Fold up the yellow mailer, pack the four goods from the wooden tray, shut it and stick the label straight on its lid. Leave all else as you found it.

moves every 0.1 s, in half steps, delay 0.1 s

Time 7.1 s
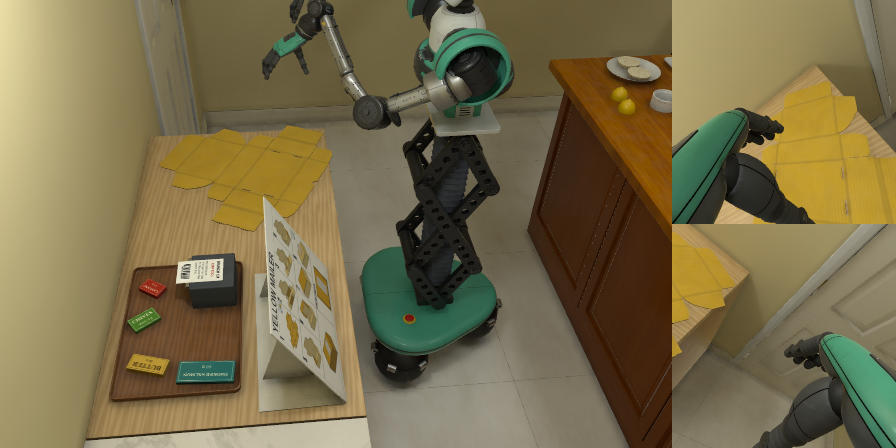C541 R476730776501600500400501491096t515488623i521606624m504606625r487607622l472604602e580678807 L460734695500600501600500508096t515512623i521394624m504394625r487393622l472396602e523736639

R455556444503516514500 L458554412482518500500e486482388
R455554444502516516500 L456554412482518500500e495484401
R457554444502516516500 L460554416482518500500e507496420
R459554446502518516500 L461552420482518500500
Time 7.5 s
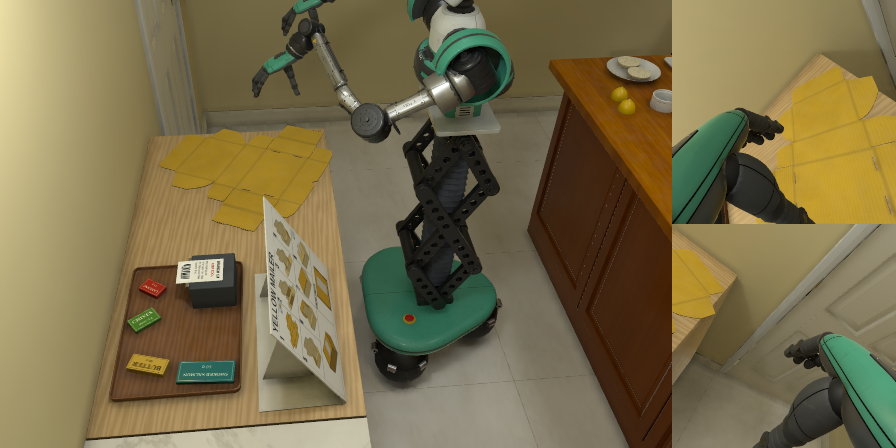C541 R468741767491600502400491502096t515488623i521606624m504606625r487607622l472604602e570686809 L451744678498599488600502496096t515512623i521394624m504394625r487393622l472396602e520733619

R457554448502518516500 L463552420482520502500
R457554448504518516500 L461554418482520502500
R457556446504516516500 L460554416482518502500
R457556444504516516500 L460552416482518502500
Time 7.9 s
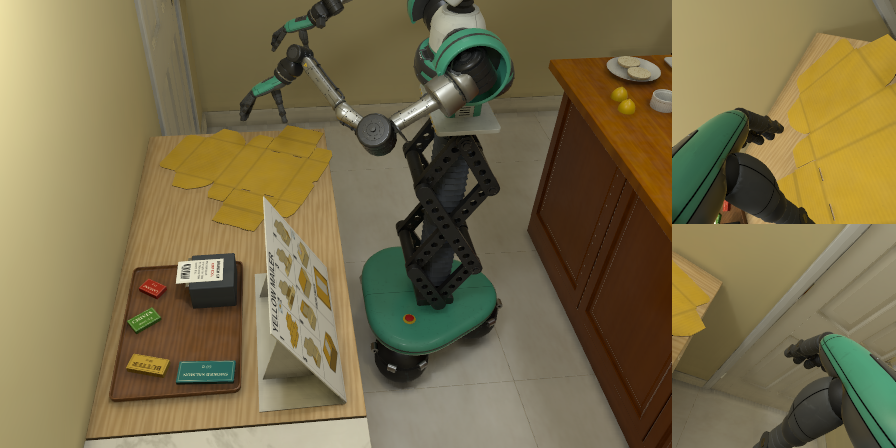C541 R458752756481598506403480514096t515488623i521606624m504606625r487607622l472604602e556708807 L443756661494597474598501481096t515512623i521394624m504394625r487393622l472396602e524734607

R457556446504518516500 L462554416482518502500
R457554446502518516500 L461554418482518502500
R457554446502516516500 L461554418482520502500
R457556446504516516500 L461554418482520502500
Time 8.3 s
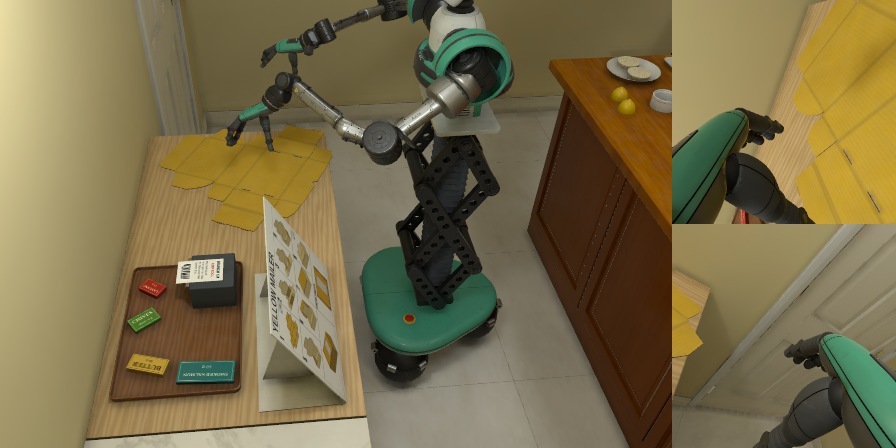C541 R449764744471595511408469525096t515488623i521606624m504606625r487607622l472604602e544729796 L434767643489592462595498468096t515512623i521394624m504394625r487393622l472396602e527735599

R457556446504516516500e459558428 L461554418482518502500
R459556446504516516500 L461554418482518502500
R460558452503514514500 L463554422484518502500
R466564461503512510500 L464560430486516503500
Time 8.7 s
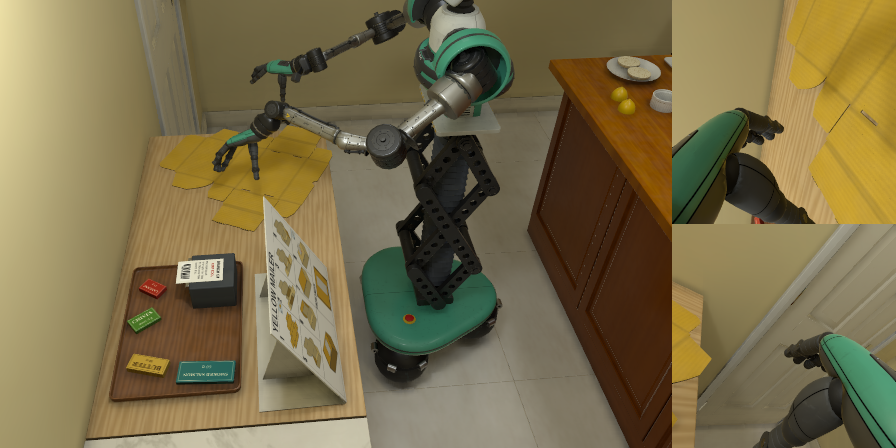C541 R439775733462591517416458534096t515488623i521606624m504606625r487607622l472604602e536742781 L425779625482586452590494456096t515512623i521394624m504394625r487393622l472396602e529735595

R472572479501508508500 L470574457490510503500
R480574496 L475582486494506501500
R490550503 L488556503
R498518504 L495520506
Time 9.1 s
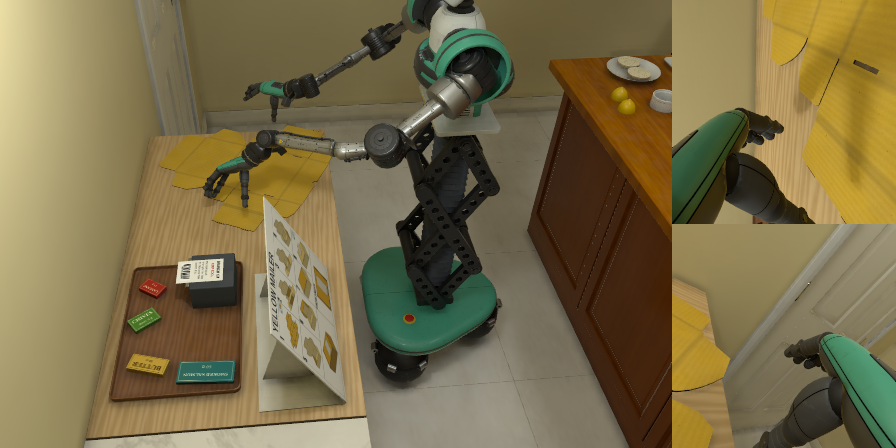C541 R433790728458588521421453539096t515488623i521606624m504606625r487607622l472604602e533749769 L419794614478582447586491449096t515512623i521394624m504394625r487393622l472396602e528736599

hold
L502498500
hold
hold
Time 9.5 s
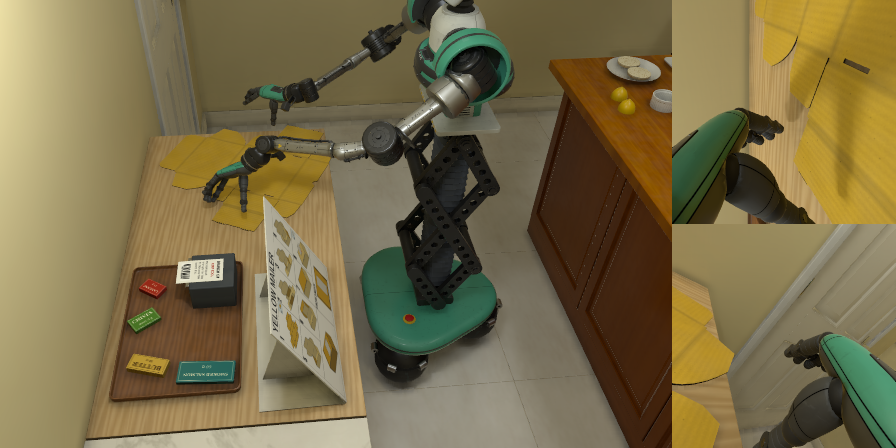C541 R433792729458588520421453539096t515488623i521606624m504606625r487607622l472604602e533749769 L418797615477581447586491449096t515512623i521394624m504394625r487393622l472396602e527736601

R498520498e496500498 L498518502
R498536498 L496532502502500502500
R500532498 L498530502
R502520498 L500518502
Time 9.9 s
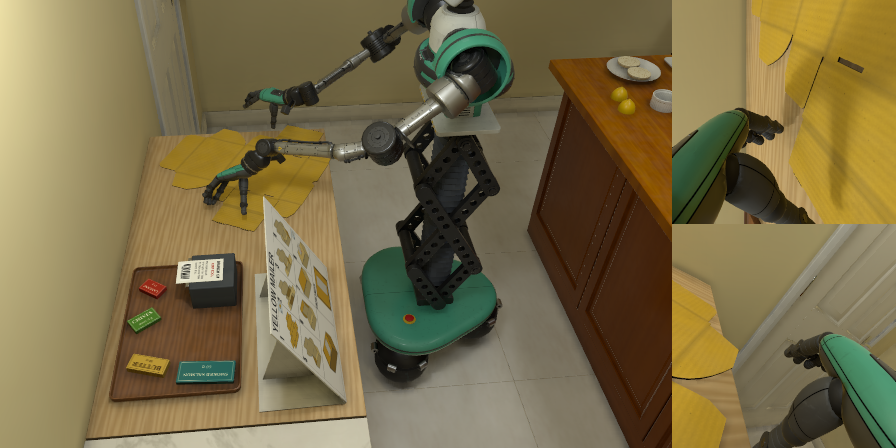C541 R432796728458588520421453539096t515488623i521606624m504606625r487607622l472604602e533750768 L418800615477582447586491449096t515512623i521394624m504394625r487393622l472396602e527737603

R502514498 L502514500
R500512500 L502512500
R500508500
L500504500
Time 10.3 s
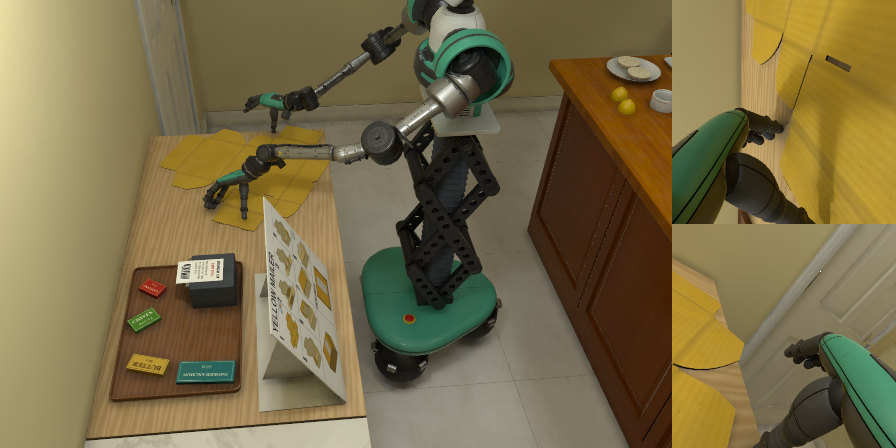C541 R432799728458588520421453539096t515488623i521606624m504606625r487607622l472604602e533751767 L418804615476582448586492449096t515512623i521394624m504394625r487393622l472396602e527738604

R500506500502500500500
hold
R502504500 L500502498
R514504495 L515500493i502500500e510498477
R527502490t500498499 L529500489
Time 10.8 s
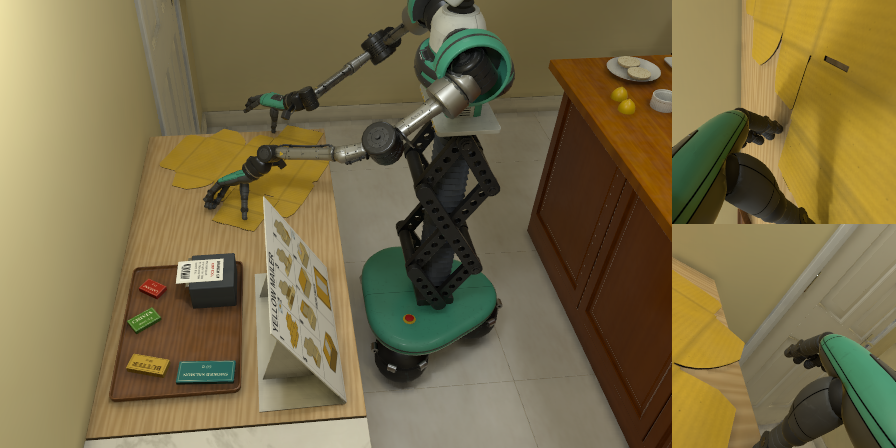C541 R433800728458588520420453539096t515489623i521606624m504606625r487607622l472604602e533751767 L418804615476582448586493449096t515512623i520394624m504394625r487393622l472396602e527738604

R525502492500496500500 L539500488498498498500i502501501
R516502498500492500500t500496499 L545502492i501502501
R510502503502488500500t500495499 L551500493500494498500
R506502501502484500500 L561502494500492498500i501503501
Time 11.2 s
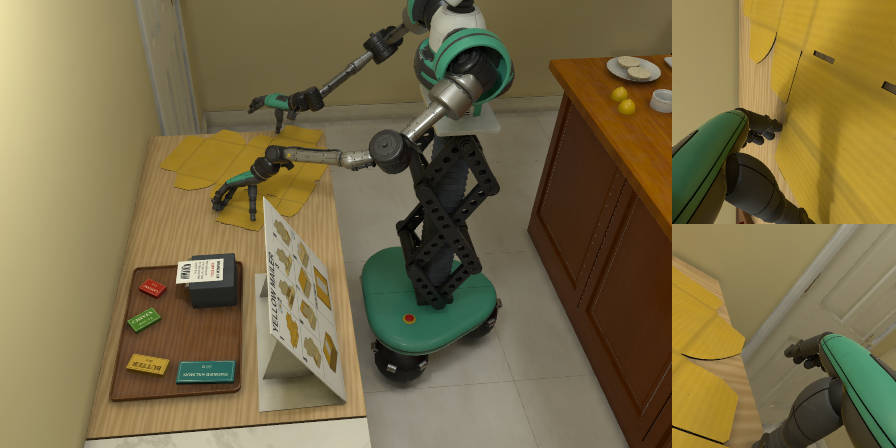C541 R437799726458588519419453537096t516490623i521606624m504606625r487607622l472604602e535751769 L425804613476582447586492450096t515512623i521393624m504394625r487393622l472396602e533740595

R508502501500482500500 L571502493498492498500
R510502501500482500500t498497499 L579502493498492498500
R512502499500482500500 L583502494500490498500
R512502497500480500500 L585502494500490498500
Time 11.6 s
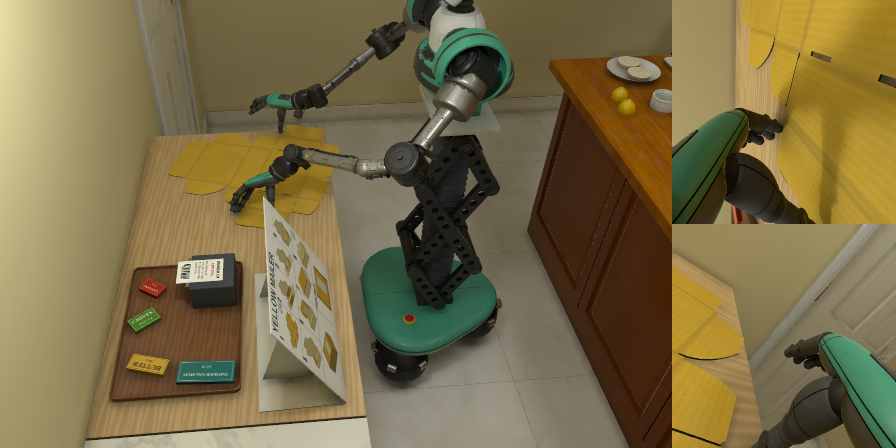C541 R438800726456588514416453527096t517487623i521606624m504606625r487607622l472604602e538749774 L439804612479582446589492454096t515512623i521394624m504394625r487393622l472396602e543743586

R513502495500480502500 L585502496498490498500
R512502497500480502500 L585502498498490498500e546496462
R513502493500480500500t498498499 L587502498500490498500
R513502493502480500500 L586502500500490496500
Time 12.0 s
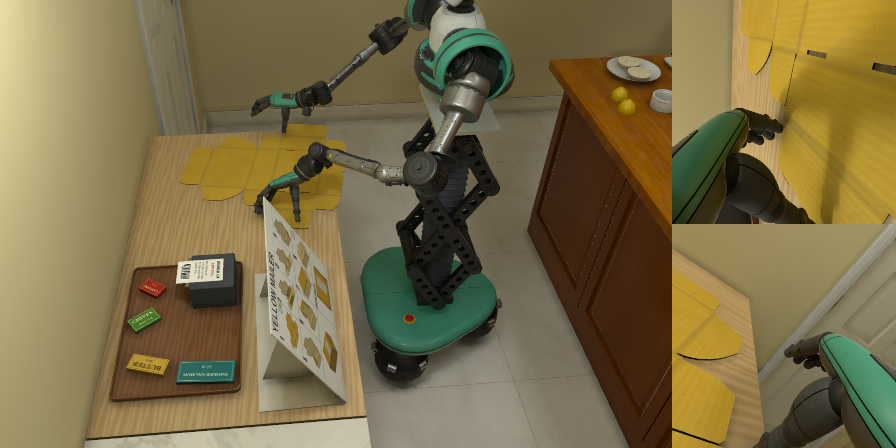C541 R440799725453588507413453515096t515487623i521606624m504606625r487607622l472604602e540747779 L457804611483582445592493461096t515512623i521394624m504394625r487393622l472396602e554743577

R513502491502482500500 L582502502498492496500
R513502491500484500500e504484516 L576502501498492498500
R513502491500486500500t500497499 L564502502498492498500
R511502493500488500500 L554502503498494498500
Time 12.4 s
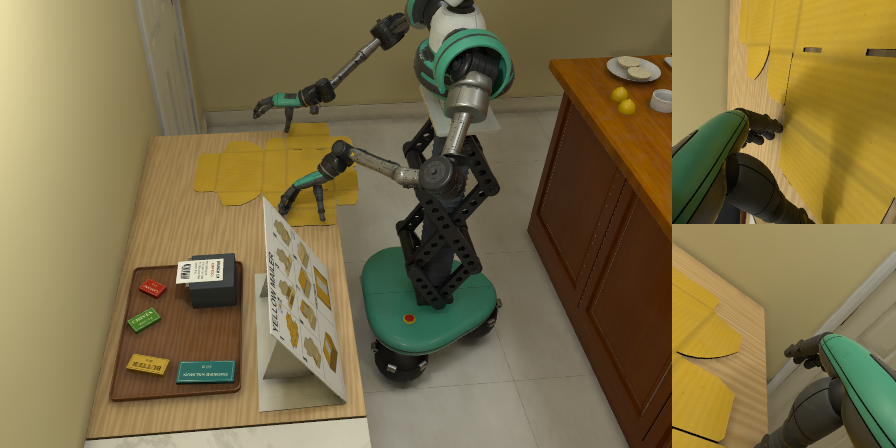C541 R443799723453588502412453503096t514489623i521606624m504606625r487607622l472604602e541744783 L475804611486582444594493466096t515512623i521394624m504394625r487393622l472396602e564742571

R507502495500490500500t501497499 L540502502500496498500i500503501
R505502494500492500500 L530502501500496498500
R504502496t502497499 L520502502
R504502498500498500500 L514502501i501503501
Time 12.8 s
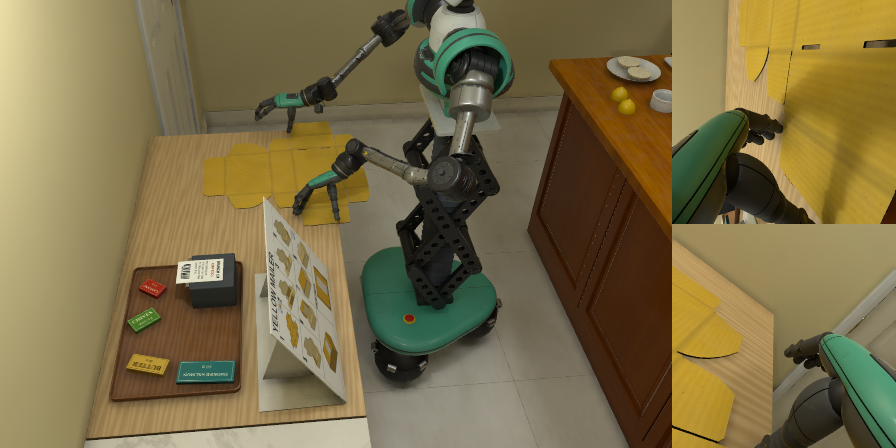C541 R444799722453588499412453496096t513488623i521606624m504606625r487607622l472604602e542743785 L484804612488582444595493470096t515512623i521394624m504394625r487393622l472396602e568741569

L508502499i501504501
Rt502498499
Rt502498499 Li501505501
Rt503498499 Li501506502
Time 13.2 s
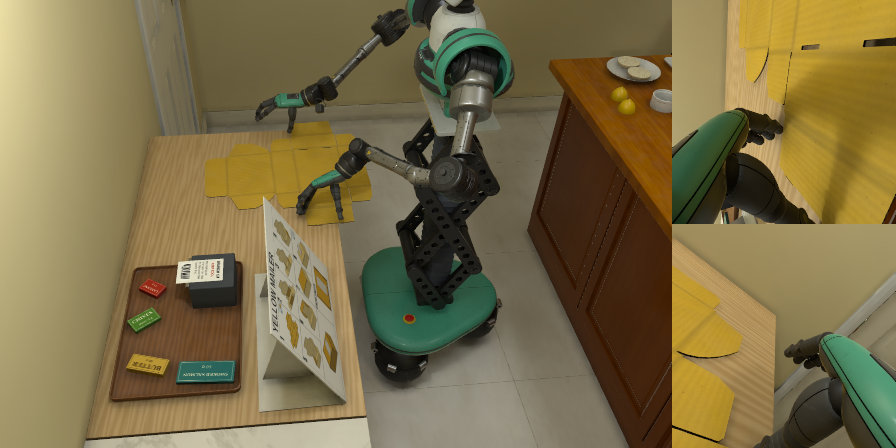C541 R445800721454589498412454495096t514489623i521606624m504606625r487607622l472604602e542742785 L486804612489582444595493470096t515512623i521395624m504394625r487393622l472396602e569741569

Rt503500500 Li501506502
Rt504501500 Li501507502
Rt503503501 Li501507502
Rt503503501 Li502507502
R498500498 Li502507502
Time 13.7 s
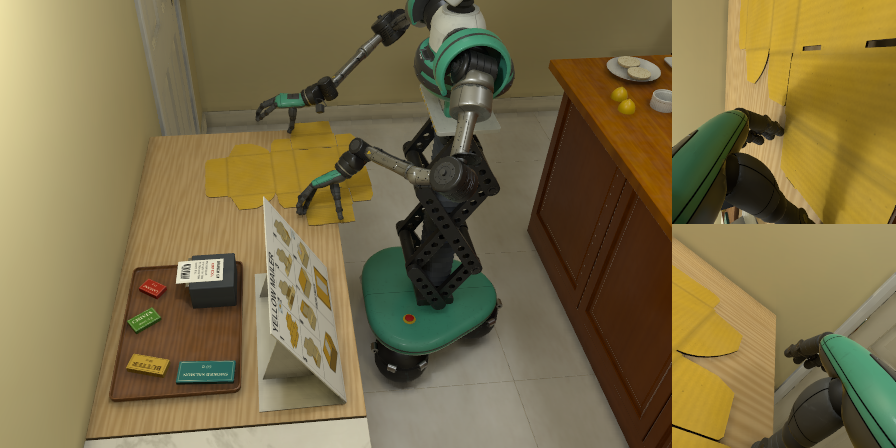C541 R445800721454589498412454495096t517490623i521606624m504606625r487607622l472604602e542742785 L486804612488582444595493470096t515512623i520399625m504394625r487393622l472396602e569741569

hold
Rt500501500
L502504498
hold
Rt499500500
hold
Rt498500500 Li502504501
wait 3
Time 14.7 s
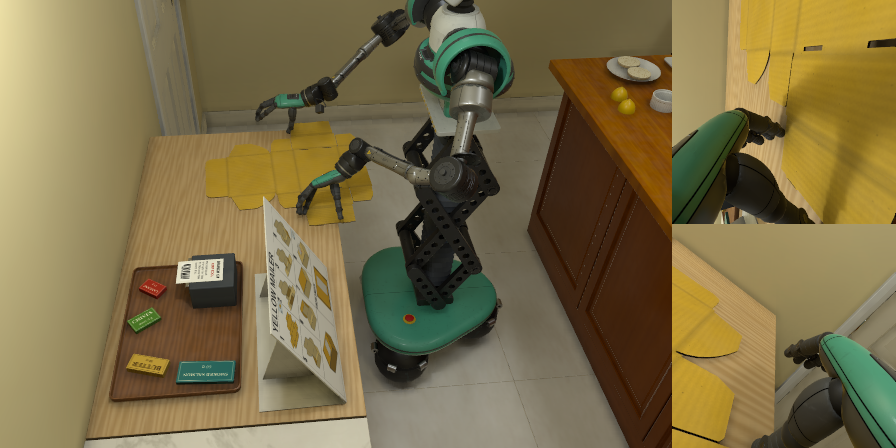C541 R445800721453588498412453496096t516492623i521606624m504606625r487607622l472604602e542743785 L486804612488582444595493470096t515512623i521400626m504394625r487393622l472396602e569741569

hold
Li502503501
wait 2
Li502503500
Rt499497500 Li502502500
Rt499496500
Li502505501
Rt500496499 Li502506502
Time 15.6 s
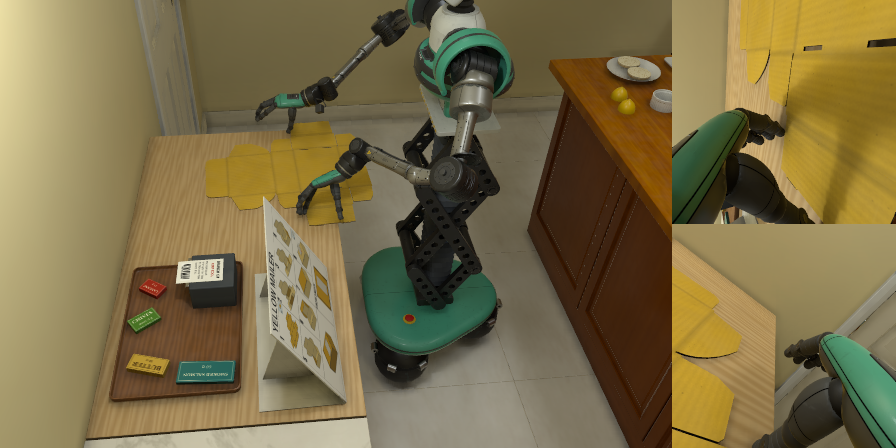C541 R445800721453588498412453496096t515491623i521606624m504606625r487607622l472604602e542743785 L486804612488582444595493470096t515512623i521399625m504394625r487393622l472396602e569741569

R500498500 L500500498
R498476500500498500500 L500478500i502507502
R496454496500496500500t500498499 L500456500502500500500t500498501i501501500m500502500r500502500l500501501
R501458488502488498500t499500500 L511456509509504507500t500495501i499496499m500501500
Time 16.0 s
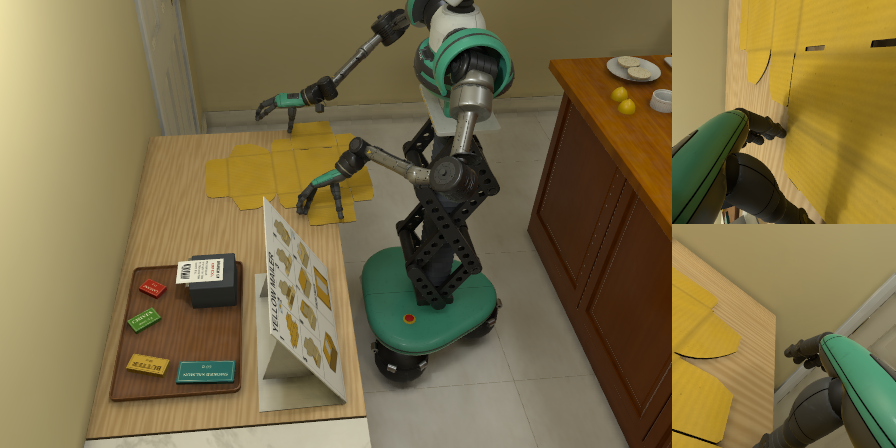C541 R445798721454589498412454495096t515487623i521606624m504606625r487607622l472604602e542742786 L486802612489582444595492470096t515512623i522404627m504394625r487393622l472396602e569740568

R512478481506478497500t500501500 L527474517517510514500t500489503i498500500m500503501r500505500l500503502
R518492478509470495500 L540488524522514518500t500497501i499496499m500504500r500503500
R520498476509466493500 L546494526526516521500t500491502i499503500m500503500r500505500l500504502
R523502472509464493500 L548498529526516521500t500502499i500498499m500500499r500502500l500501500
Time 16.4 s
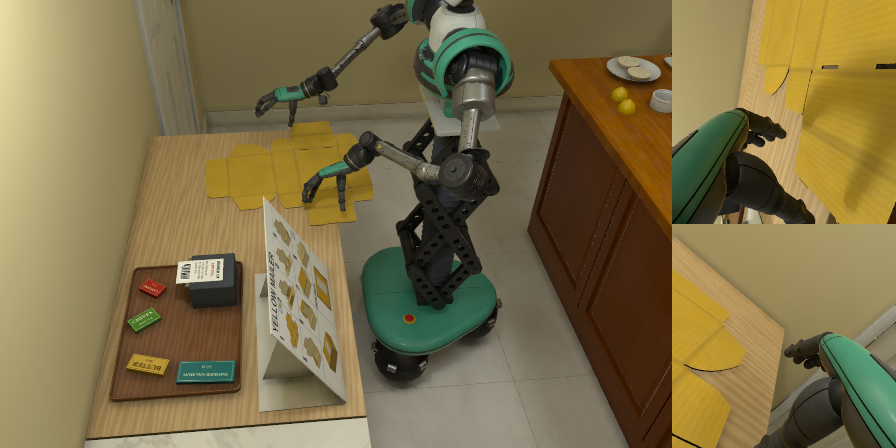C541 R447792718456590495412456481096t515488623i521606624m504606625r487607622l472604602e541737789 L490796615478586454593504464090t515504625i521403627m504397626r488398622l472398604e575734563

R521502472509464493500 L546498528526514521500t500499499i500503499m500504500r500505500l500503501
R519504472509466491500 L546498526526514521500t500501499i500501499m500505500l500499500
R521504474509466491500 L546500526526516521500t500497499i500504499m500505500r500505500l500502501
R521502474509464493500 L546500526526516521500t500497500m500505500l500504502
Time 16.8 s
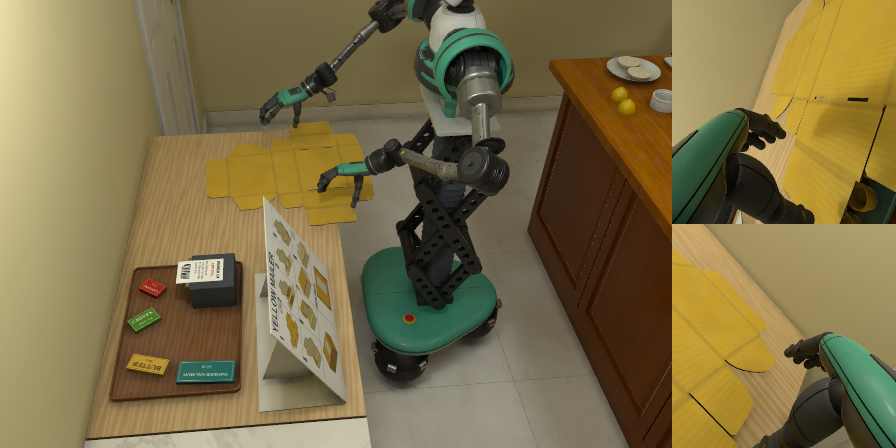C541 R451793711463593491418463456096t515488623i521606624m504606625r487607622l472604602e539732791 L500795622460588474587526457086t515503625i521404625m504401625r488402622l472401605e584725558

R521502472507464493500 L546500526526516523500t500492501i500505501m500502500r500505500l501507503
R521502472507466491500 L546500526526516523500t500477500i500513501m500507500
R521502472509466491500e461454492 L546502526528516521500t500497500i500505500m500504500r500504500l500505502
R521502472509466493500e457448488 L544502526528516521500t500501499m500505500r500504500
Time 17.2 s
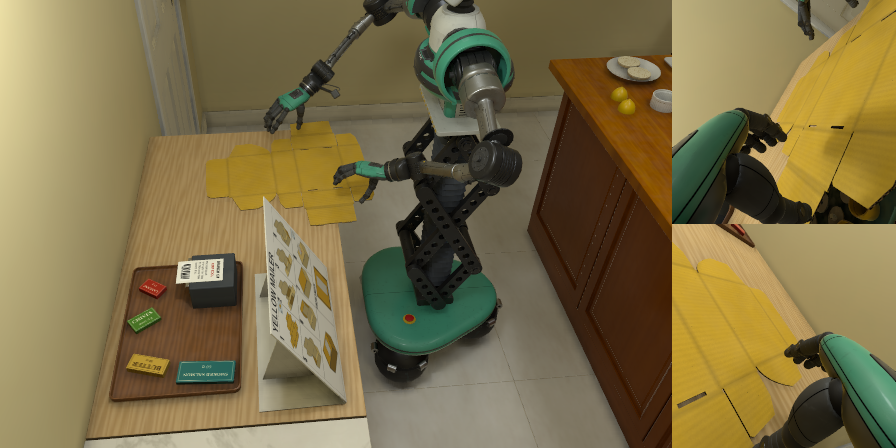C541 R456794706471595488431471434096t515488623i521606624m504606625r487607622l472604602e534725791 L509795629445583496575548455070t515493625i521411626m504406625r488408622l473407607e589719556

R521504470509466493500e454444482 L544502526526516521500t500500499i500501500m500503500r500505500l500504501
R523504470509464491500e448438473 L544502528526516521500t500485499i500508500m500506500r500504500
R523502470509464491500e445430465 L542502528526514523500t500498500i500504500m500504500r500504500l500505501
R519502474509468493500e442420452 L540500526526514521500t500502500m500505500r500504500l500503500
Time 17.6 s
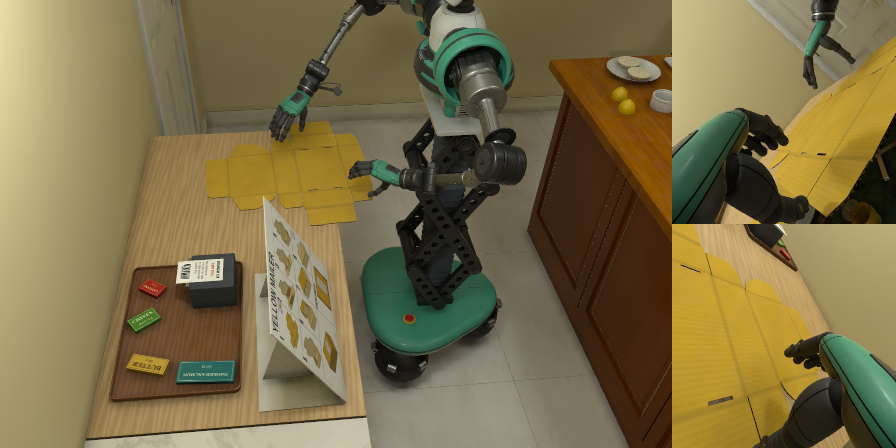C541 R461795699480597488449479417096t515488623i521606624m504606625r487607622l472604602e524714787 L518795635434573519561567458058t515487624i521416626m504412625r488413622l473411609e592720557

R514502481509474495500e456440458 L536500523522514518500
R514502481509474493500e478488474 L534502523523514516500t499500500i500502500m500504500r500504500l500503500
R521504474509470491500e493526487 L538502526524514518500t500494500i500504500m500501500
R525500470509464491500e495534487 L539502530524514520500t500499500i500502500m500501500r500501500
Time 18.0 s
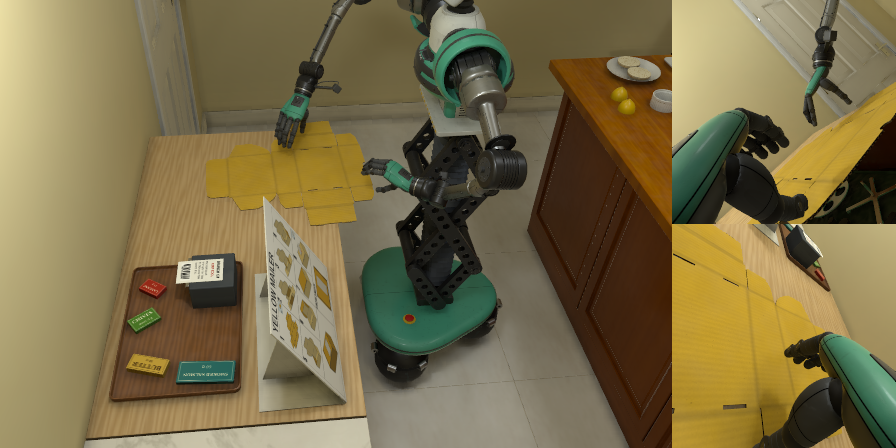C541 R465796695486599491467487407096t515488623i521606624m504606625r487607622l472604602e516703780 L526795641427558537547581465057t515489625i521418625m504417625r488417622l473415609e594726559

R525504472509464493500e490528481 L533512533522514518500t500497500i500502500m500502500r500503500l500503500
R523502470509466493500 L514522540519512516500t501487498i500508499m500506499r500503500l500503500
R521504468509466491500 L490540547513508509500t500498500i500502500m500504500
R519506470509466493500 L467548551t500493499i500505500m500503500
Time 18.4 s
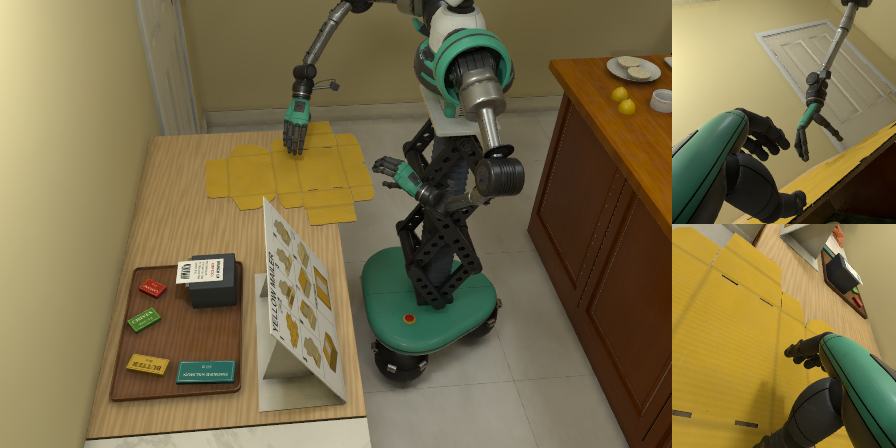C541 R470796689494600495491494401096t515488623i521606624m504606625r487607622l472604602e514709776 L533796649425541552532591475047t515483624i521422625m504420625r488420622l473419609e595737565

R519510474507468493500 L453548552502502500500t499506501i500497501
R516520481505476494500 L446536545500500500500i500498500
R509538489504488496500 L442516537
R504548496502496498500 L452502524
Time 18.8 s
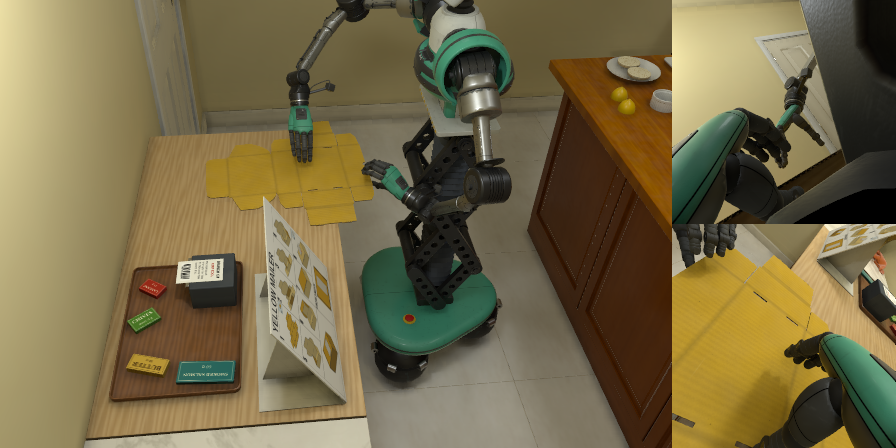C541 R474799683500600499514499401096t515488623i521606624m504606625r487607622l472604602e510713769 L523806660425537555530593478044t515482625i521423626m504423625r488421622l472420609e591751575

R500546498 L473500510
R500532500 L494492501496500496500
R502522502 L500470502493500489500
L494454503488498483500
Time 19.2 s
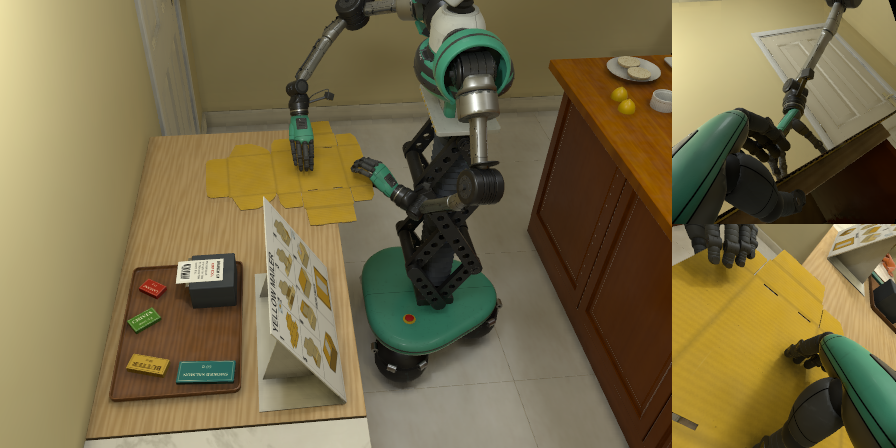C541 R474806682500600498516498401096t515488623i521606624m505606624r487607622l472604602e510719766 L517805663425538555531592477046t514484625i521422625m504423625r488421622l472420609e589752577

L484450502484498476500
Rm499501502 L478452502482500474500
L472452503482500476500t500497499
Rm498502502 L464456503484498478500
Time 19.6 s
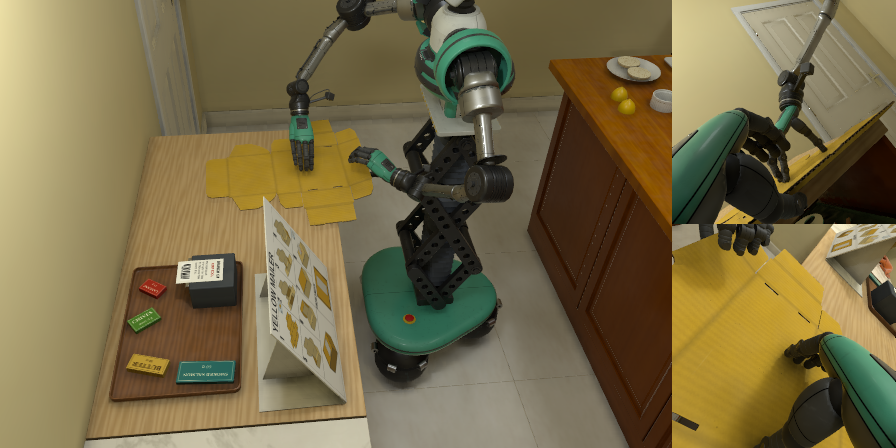C541 R474806682500600498515498401096t515487622i521606624m505605624r487607622l472604602e511719766 L515797663432555549545583468050t515487625i521422625m504423625r488421622l472420609e591744569

L458462500490492483500t500495499
Rt500501500m498503502 L454470496491488487500t500494500
Rt500502500 L448478495491482487500t499491500e504518516
L444484495491478485500t498488500
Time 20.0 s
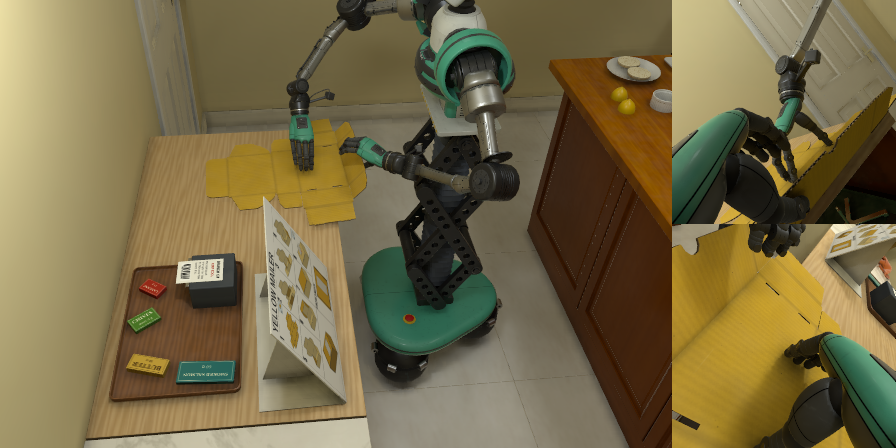C541 R474805682500600497515497401096t515487622i521606624m504605625r487607622l472604602e511719766 L509790663439568540557573463054t517491624i521422625m504423625r488421622l472420609e594742568

Rt501503500m499502501 L440492492491476485500t498486500
Rt501504501 L442504493489476485500t498485499
Rt501504502m502501501 L444512493490478483500t497485499
Rm502500501 L447518491492478481500
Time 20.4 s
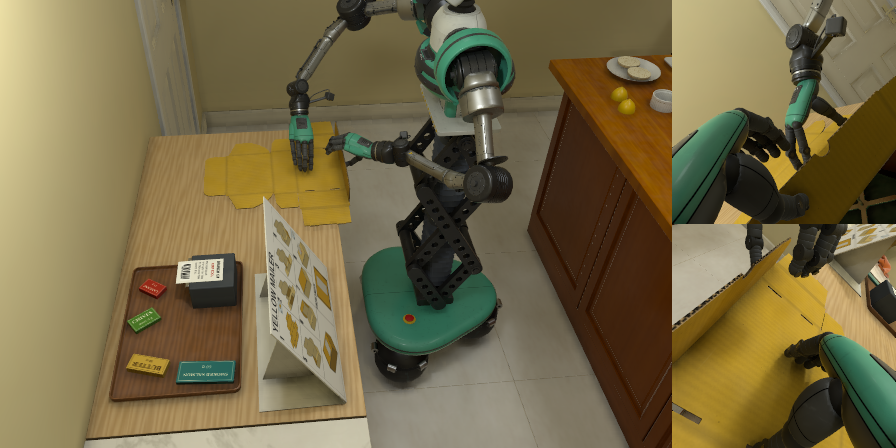C541 R474806683499600497515497401096t516489622i521606624m501608625r487607622l472604602e511719766 L498788662442577527570564469050t516488625i521422625m504423625r488421622l472420609e590747572

Rt500504501m503500501 L449526489494476483500t497488499
Rt500502500m503499501 L459526490493480485500
Rt500502500m503499501 L476516494
R506520503m504498501 Lt498495499
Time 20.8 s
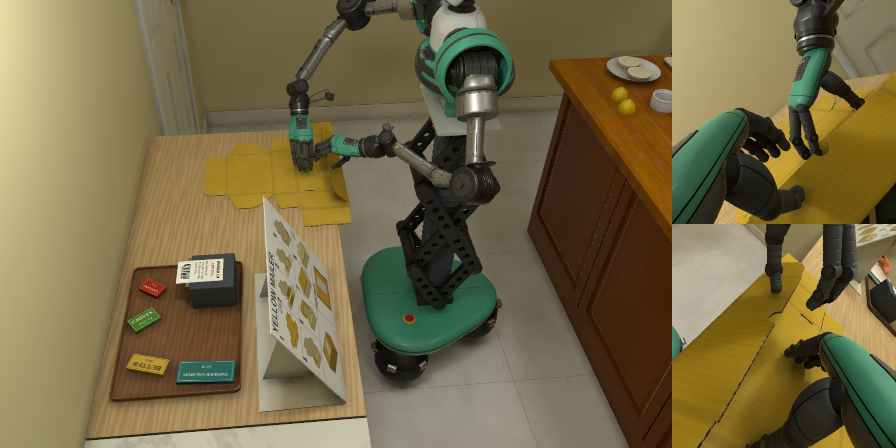C541 R474806683499600498515498401096t516490623i521606624m502608625r487607622l472604602e511719766 L490792660449585515582553477043t515480624i521422625m504423625r488421622l472420609e583753577

Lt498495499
Rt499502500m504497501 Lt498496499
Rm504497501 Lt498497499
Rm504496501
Rt499503501m505496502 Lt497498499
Rm505495502
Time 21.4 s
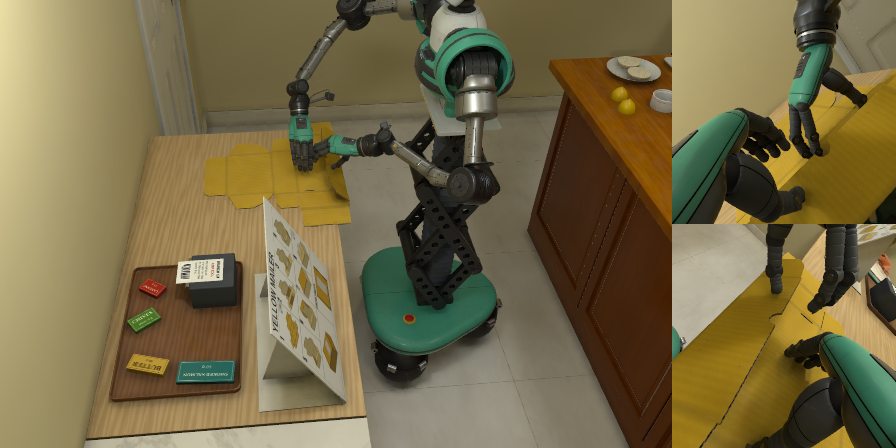C541 R474806683499600498514498401096t516489623i521606624m503609625r487607622l472604602e511719766 L489792660450585514582552478044t515481624i521422625m504423625r488421622l472420609e582753578

Lt497498500
Rm505495502 Lt497499500
Rt498503500m505494502
L493510493t497499500
Lt497500500
Rm504493502
Rt498504501m504492502
Lt496501501
Rm504492502
Rm504492502
Rt498504501m504491502 Lt496502500
hold
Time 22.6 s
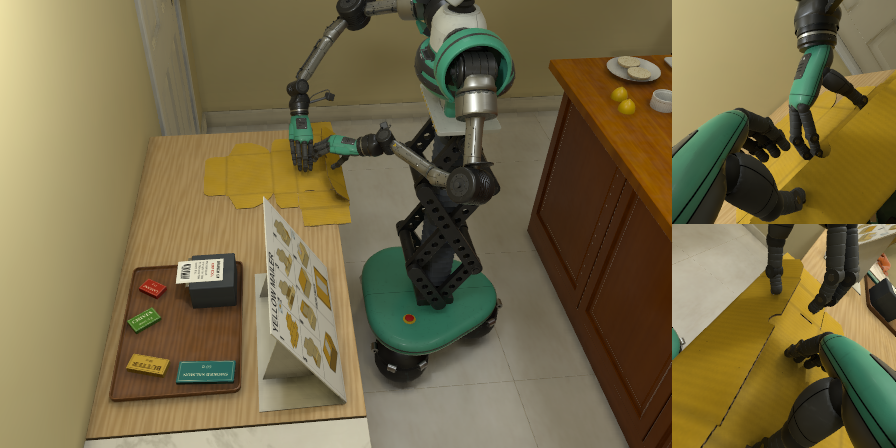C541 R474806682499600498514498401096t516489623i521606624m505608625r487607622l472604602e511719766 L489792660450585514582552478045t515482625i521422625m504423625r488421622l472420609e582753578

Lt496503500
Rm503491502
Lt496503500
Rm503491502 Lt496504500
hold
hold
Rm502490502
Lt496504499
Lt496505499
hold
Rm502490503 Lt496504500
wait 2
Rt498503500
Lt496502501
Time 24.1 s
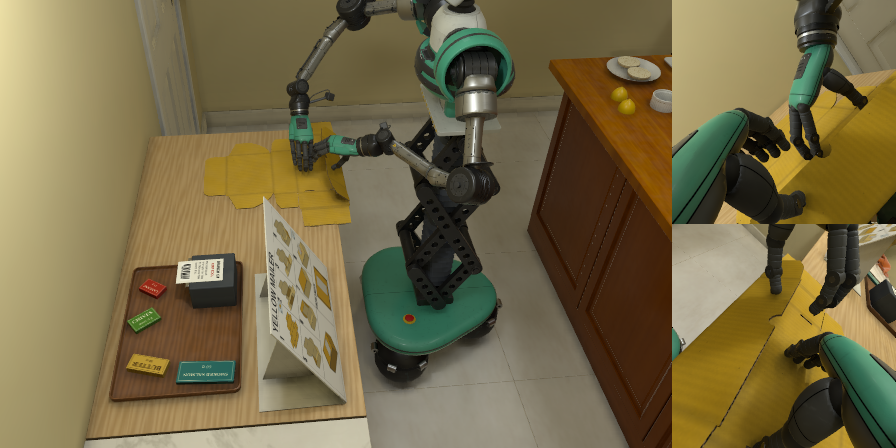C541 R474806682499600497514497401096t515489623i521606624m504607625r487607622l472604602e511719766 L489792660450585514582552478048t515485624i521422625m504423625r488421622l472420609e582753578

hold
Rt499503501
Lt497502500
Rm501490502 Lt497502500
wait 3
Rt500503500 Lt498502500
hold
Rt501503501
hold
hold
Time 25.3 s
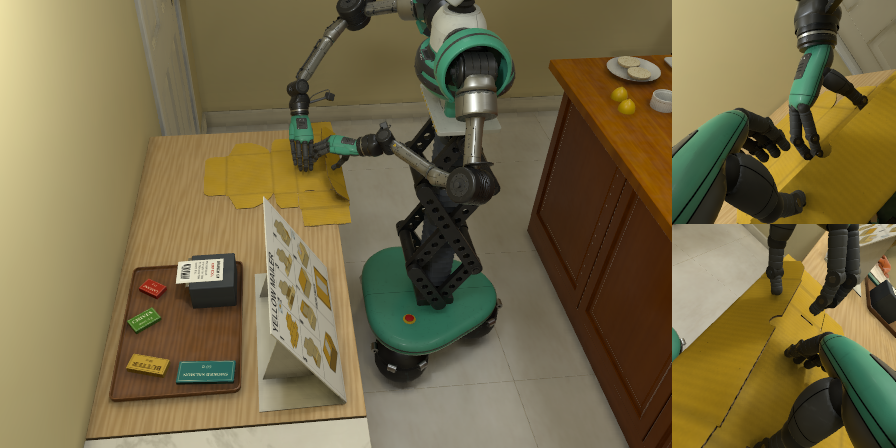C541 R474806682499600497515497401096t514490622i521606624m504606625r487607622l472604602e511719766 L489792660450585514582552478047t515484625i521422625m504423625r488421622l472420609e582753578

Rm502491501
Rt501503500
hold
hold
Rt502503501m502491502
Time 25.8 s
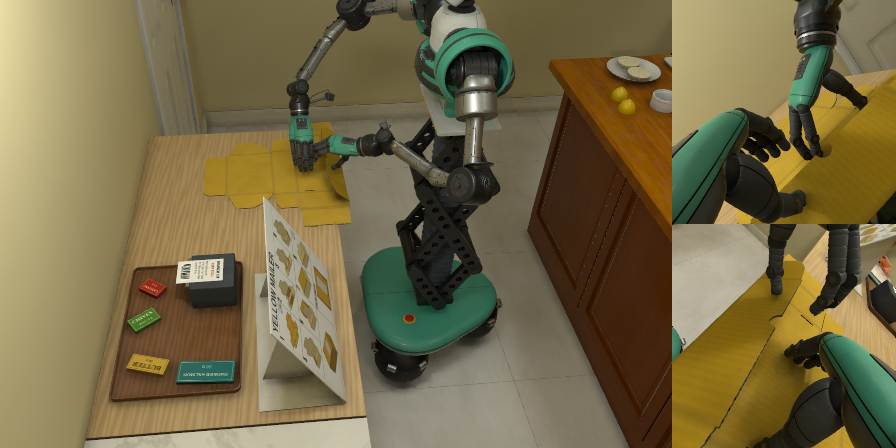C541 R474806682499600498515498401096t515489622i521606624m504606625r487607622l472604602e511719766 L489792660450585514582552478047t515484625i521422625m504423625r488421622l472420609e582753578

Lt498501500
hold
Rt502504501
Rt502503501m502491503
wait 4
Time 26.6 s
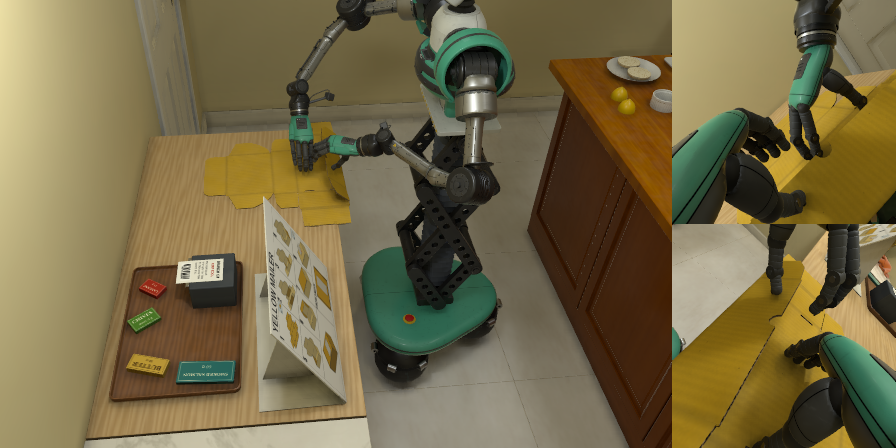C541 R474806682499600497515497401096t515490623i521606624m504606625r487607622l472604602e511719766 L489792660450585514582552478047t515484624i521422625m504423625r488421622l472420609e582753578

Rm501492502
hold
L499506494500502502500t499497500i500504500m500504500r500504500l500503500
L509492493501512510500t500495500i500505500m500505500r500505500l500505500
L523480492504522516500t500491500i500508500m500508500r500508500l500508500
L535476495508526519500t500488500i500511500m500511500r500511500l500511500
L542480498508526519500t499495500i500505500m500505500r500505500l500505500
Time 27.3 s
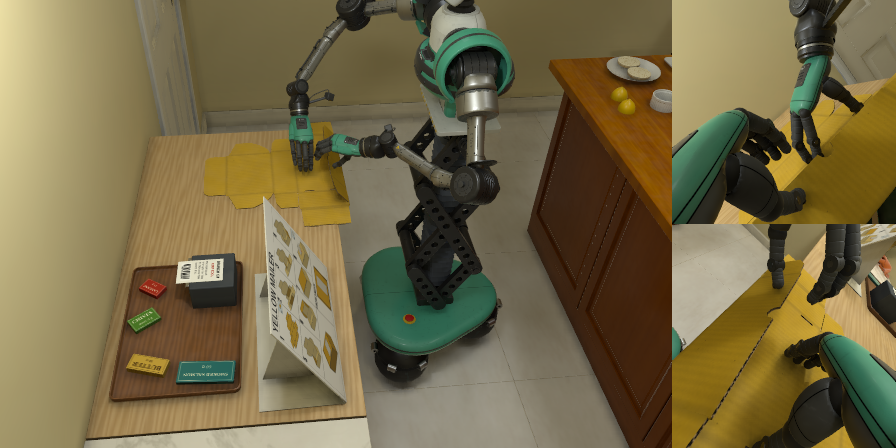C541 R474806682500600497515497401096t515490623i521606624m504606625r487607622l472604602e511719766 L491789660446582520577558472039t516481625i521428625m504428625r488426622l472425609e585749574

L548488501508524517500t499495500i500505500m500505500r500505500l500505500e548474480
L556498499506520517500t499495499i500505500m500505500r500505500l500505500e557478489
L569506492500506516500e563478494
L578512481496494518500t500494500i500505500m500505500r500505500l500506500
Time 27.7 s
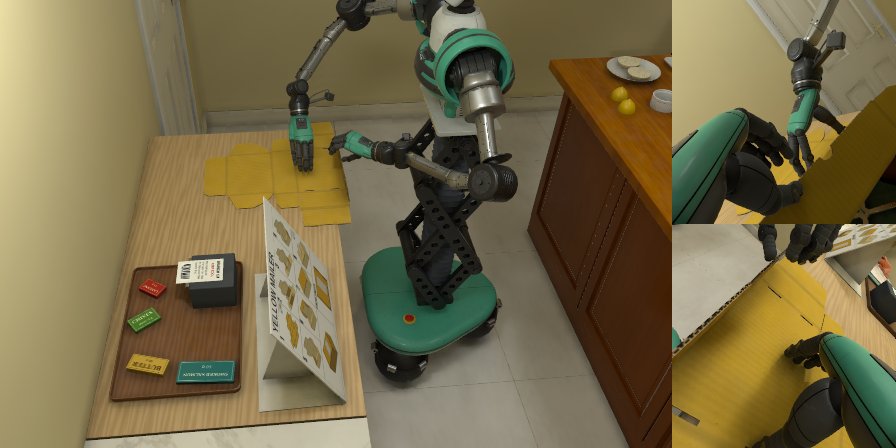C541 R474806682500600497515497401096t515490623i521606624m504606625r487607622l472604602e511719766 L502785660440573534563569463023t515473625i521436625m504436625r488435622l472433609e595743569

L577520471494482520500i500505500m500505500r500505500l500506500
Rm501493502 L568528462492474519500t500496500i500505500m500505500r500505500l500506500
L545540450490470517500t500495500i500505500m500505500r500505500l500506500
L524548440490470517500t500495500i500505500m500505500r500505500l500506500
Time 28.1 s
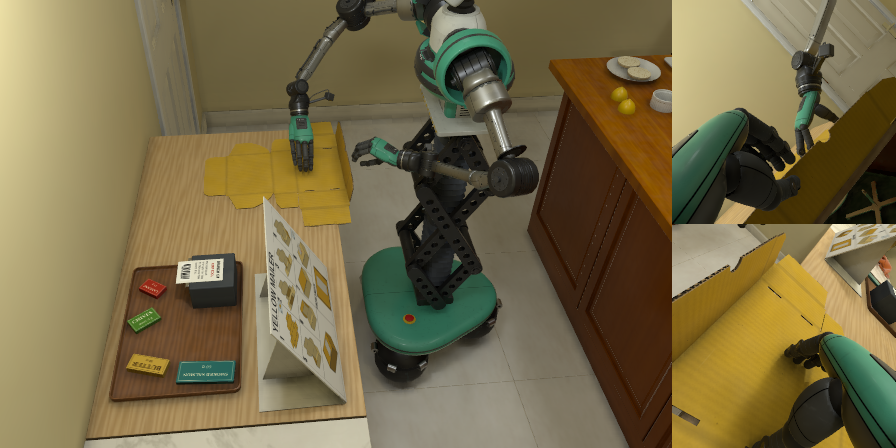C541 R474806682499600497515497401096t515490623i521606624m504606625r487607622l472604602e511719766 L517787654428565524557575467011t515468625i521442626m504443625r488441622l472440609e606738568

L512554437491470515500t500495500i500506500m500505500r500505500l500505500
Rm500493501 L506556436493468515500t500495500m500504500r500505500
L494560437495466514500t500495500
L487556445495470512500
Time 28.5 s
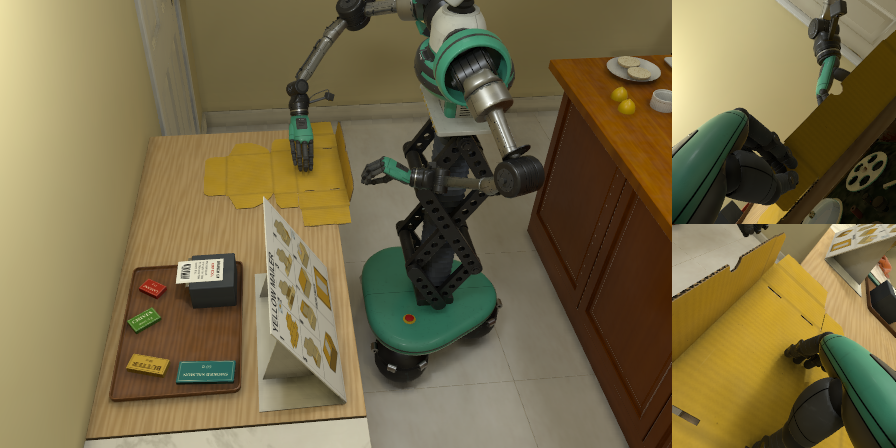C541 R474806682500600497515498401096t515490623i521606624m504606625r487607622l472604602e511719766 L520798640418557503555580474000t515462625i521448626m504448626r488447622l472447609e610741573

Rm501493502 L489534469t500495498i500504499m500502499
L497512490t501490496i500506497m500503498
L500502500500498500500t501487495i499508497m500504498
L500500500t502486495i499508497
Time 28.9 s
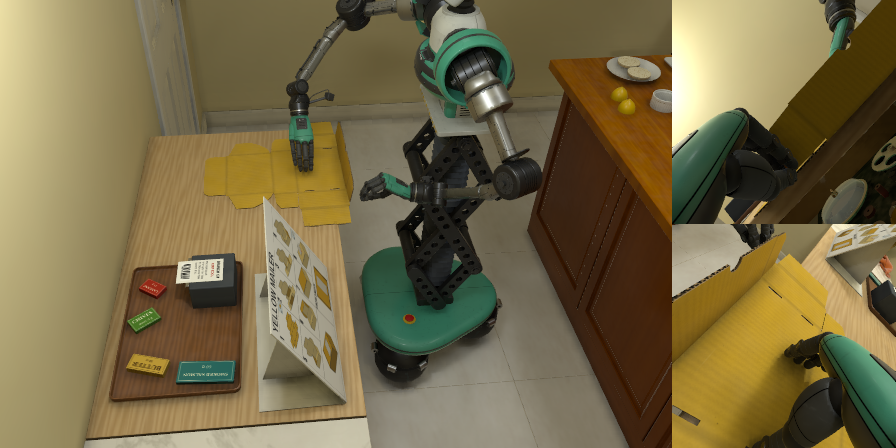C541 R474806682500600498515498401096t515490623i521606624m504606625r487607622l472604602e510719766 L518805633415553491553582480000t515459624i521449626m504450625r488449622l472447609e611746577

Li499508497
hold
hold
L496502500
hold
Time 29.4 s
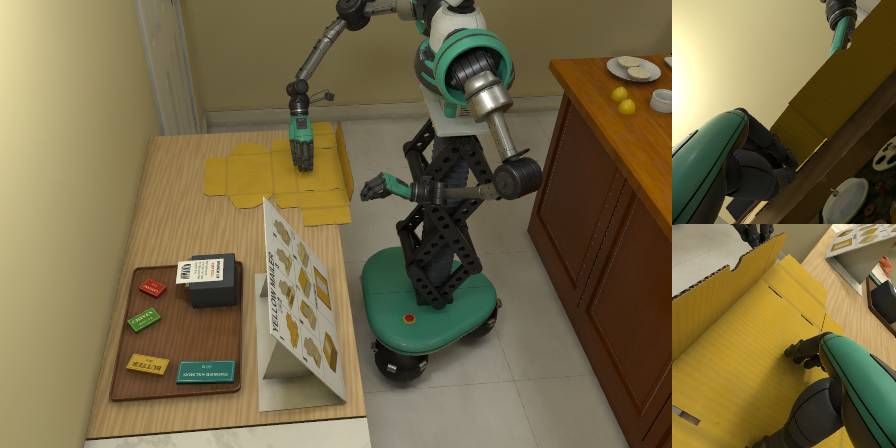C541 R474806682500600498515498401096t515490623i521606624m504606625r487607622l472604602e511719766 L519805633415553490553582480000t515457624i521449626m504451625r488449622l472447609e611746578

Rm501494503
Rt502502500
hold
hold
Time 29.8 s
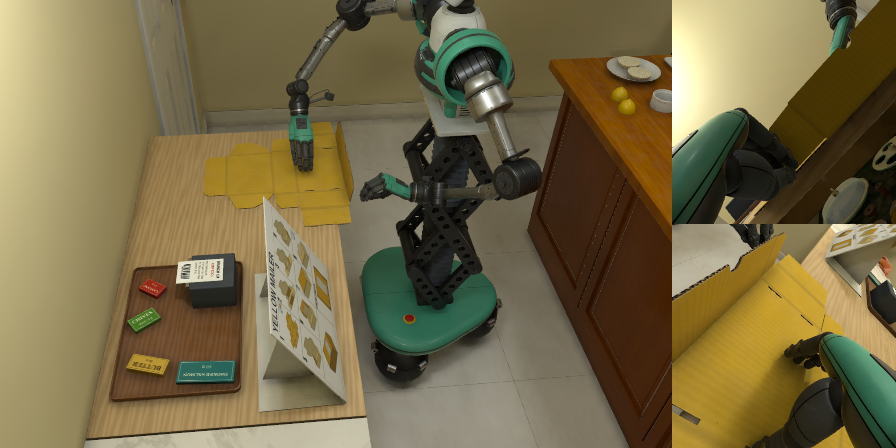C541 R474806682499600497515498401096t515490623i521606624m504607626r487607622l472604602e511719766 L518805633415553490553582480000t515457624i521449626m504451625r488449622l472447609e611747578

Rt502502501
Rt502503501
Rt502503501
Rm500493501
Rt502502501
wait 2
